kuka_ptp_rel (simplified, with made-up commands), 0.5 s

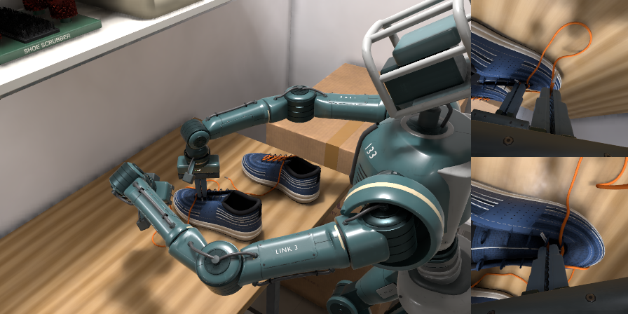R joints 88 -6 -93 46 86 -90 115, 567 22 91, 4 -10 -99, 90 44 -1, 2. L joints 73 32 -59 61 99 -83 -51, 604 154 144, 6 -60 -80, 97 22 -10, 2. Torso joints 372. Base. Camera 24 884 919, 37 -73 -57, -90 -43 -3

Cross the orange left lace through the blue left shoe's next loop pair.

R: PTP_REL {A1 -0.08, A2 0.42, A3 0.29, A4 0.43, A5 0.21, A6 0.04, A7 0.02}
R: GRIP(8.2)
L: GRIP(0.5)
